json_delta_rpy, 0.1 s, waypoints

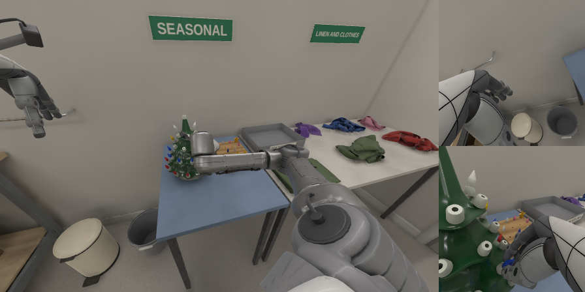R 629 -344 157, 46 7 -89, 29 -95 7, 5, tips 17 40 134, 26 63 136, 7 59 135, -11 46 61. L 628 72 444, 0 0 -100, -100 0 0, 104, tips 9 10 133, 25 -112 135, 6 -113 135, -11 -113 131. Base. Head -37 33. Camera 127 -55 585, 66 -51 -55, -61 -80 0

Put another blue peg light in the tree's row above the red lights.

{"right": {"position": {"x": 0.9, "y": 0.6, "z": -2.2}, "rotation": {"roll": 0.1, "pitch": 0.1, "yaw": 0.3}, "grip": 0.11, "thumb": {"thumb_x": -0.2, "thumb_y": -4.0, "thumb_z": 0.2}, "index": {"index_x": 0.3, "index_y": 4.8, "index_z": 0.2}, "middle": {"middle_x": 0.0, "middle_y": 4.9, "middle_z": -0.2}, "ring": {"ring_x": 0.0, "ring_y": -0.2, "ring_z": 0.4}}, "left": {"position": {"x": -0.2, "y": -0.2, "z": 0.1}}, "base": {"forward": -0.3, "left": -0.2, "turn_left": 0.1}, "head": {"pan": 0.6, "tilt": 0.2}}
